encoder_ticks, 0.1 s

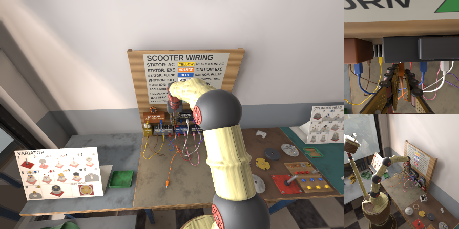R joints 2 18 20 79 -2 56 11, 695 -26 232, 12 -4 -99, -21 -98 1, 11. Torso joints 215. Base. Camera 60 169 866, 73 -21 -65, -27 -96 0
2066,2249,2277,2948,2023,2683,2178,11,215,0,0,2048

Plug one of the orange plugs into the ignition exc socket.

2070,2267,2273,2927,2026,2674,2172,0,215,0,0,2048
